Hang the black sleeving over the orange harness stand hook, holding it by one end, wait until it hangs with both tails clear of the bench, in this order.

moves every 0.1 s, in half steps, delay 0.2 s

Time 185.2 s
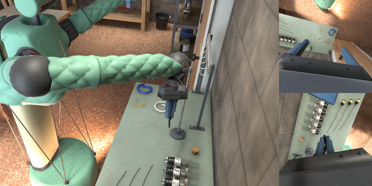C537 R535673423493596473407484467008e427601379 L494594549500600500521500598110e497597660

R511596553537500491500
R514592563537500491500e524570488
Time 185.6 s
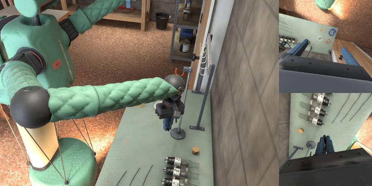C537 R536692430499600496406497465008e427613373 L494595548500600500522500598110e497597660

R514550573523500494500
R511532561513500495500
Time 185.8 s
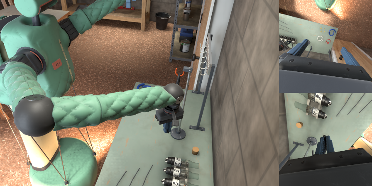C537 R539704439502599511406506465008e430622372 L494595549500600500522500598110e497597660

R509518543505500497500
R505508528
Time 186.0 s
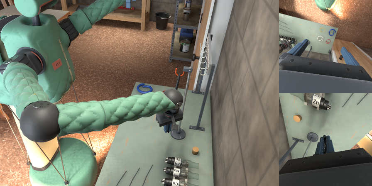C537 R540709446504598518407510466008e433625373 L494595548500600500522500598110e497596660

hold
R498498507
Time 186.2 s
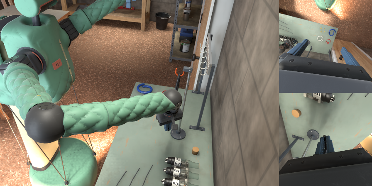C537 R541711450505598520407511466008e434625374 L494595549500600500522500598110e497596660

hold
hold
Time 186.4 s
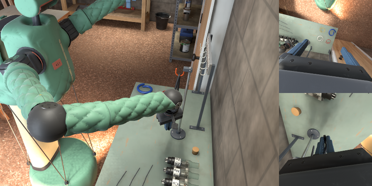C537 R541711451505598520407511466008e434625374 L494595549500600500522500598110e497596660

hold
hold
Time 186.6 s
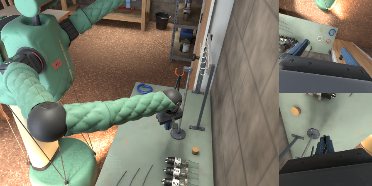C537 R541711451505598520407511466008e435625374 L494595549500600500521500598110e497596660

R499496502
R499496504
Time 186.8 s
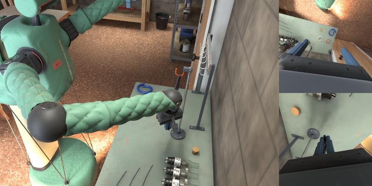C537 R541711451505598520407511466008e435625374 L494595549500600500521500598110e497597660

hold
hold
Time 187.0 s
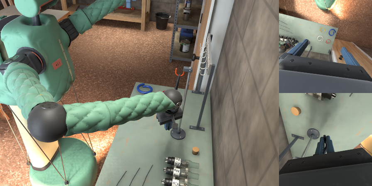C537 R541711451505598520407511466008e435625374 L494595549500600500521500598110e497596660

hold
hold
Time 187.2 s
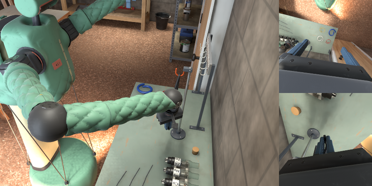C537 R541711451505598520407511466008e435625374 L494595549500600500522500598110e497596660

hold
hold
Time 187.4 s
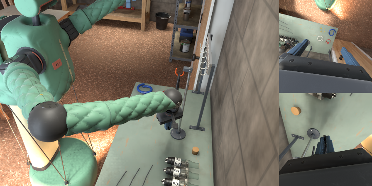C537 R541711451505598520407511466008e435625374 L494595549500600500522500598110e497596660

hold
hold
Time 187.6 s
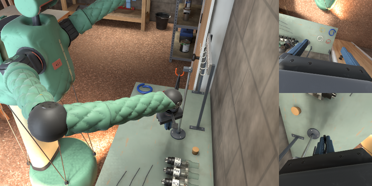C537 R541711451505598520407511466008e435625374 L494595549500600500522500598110e497596660

hold
R499496502500500500537
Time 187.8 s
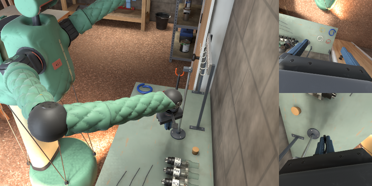C537 R541711451505598520407511466008e435625374 L494595549500600500522500598110e497596660

hold
hold
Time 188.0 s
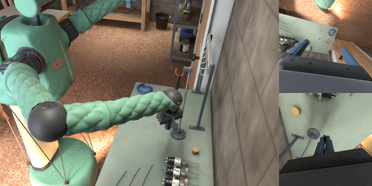C537 R541711451505598520407511466008e435625374 L494595549500600500522500598110e497596660

hold
hold
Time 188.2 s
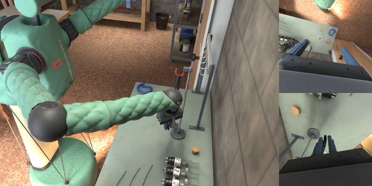C537 R542711451505598520407511466038e435625374 L494595549500600500522500598110e497596660

hold
R496496501
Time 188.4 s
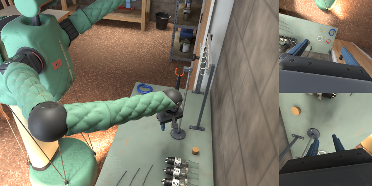C537 R542711451505598520407511466045e435625374 L494595549500600500522500598110e497596660

R487486497
R476474494
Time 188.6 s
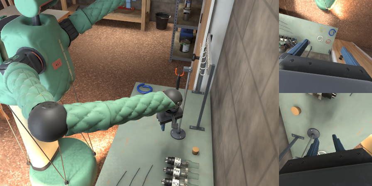C537 R542711451505598520407511466045e435625374 L494595549500600500522500598110e497596660

R460456489e474486488
R447442484e460480481
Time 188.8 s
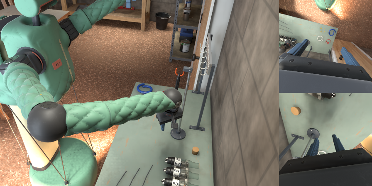C537 R540709451505598520407511466045e432624373 L494595549500600500522500598110e497596660

R444438483e458484480
R451446485e465490484
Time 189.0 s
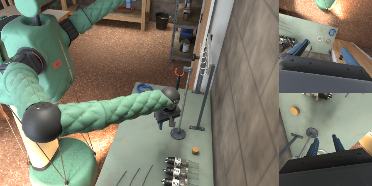C537 R537706450505598520407511466045e430623372 L494595549500600500522500598110e497597660

R465462490
R480478495
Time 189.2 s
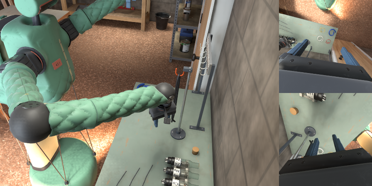C537 R530698447505598520407512466045e421620368 L494594549500600500521500598110e497596660

R492490500
R497494503
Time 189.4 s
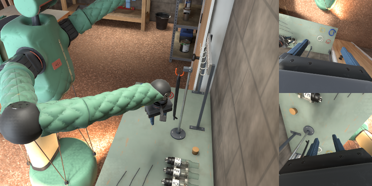C537 R526695446505598520407512466045e419620367 L494594549500600500521500598110e497597660

L497498505
hold
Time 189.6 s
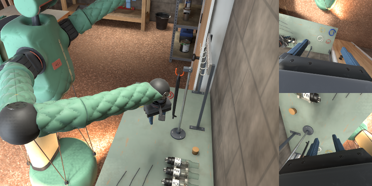C537 R526695446505598520407511466045e419620367 L494595548500600500522500598110e497597660

hold
hold
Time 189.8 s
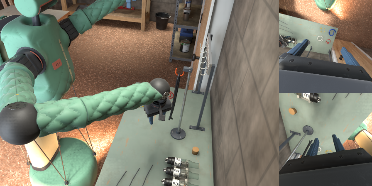C537 R526695446505598520407511466045e419619366 L494595549500600500522500598110e497597660

hold
hold
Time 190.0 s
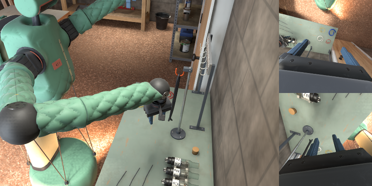C537 R526695446505598520407511466045e418619366 L494595549500600500522500598110e497597660

hold
hold
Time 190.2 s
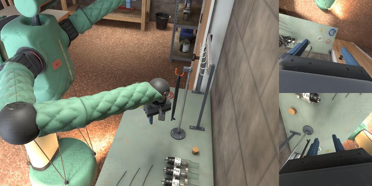C537 R526695446505598520407511466045e419620366 L494595549500600500522500598110e497597660

hold
hold
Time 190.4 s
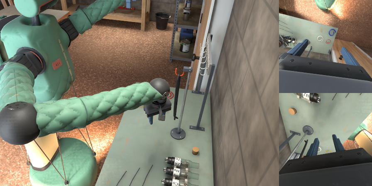C537 R526695446505598520407511466045e419620367 L494595549500600500522500598110e497597660

hold
hold
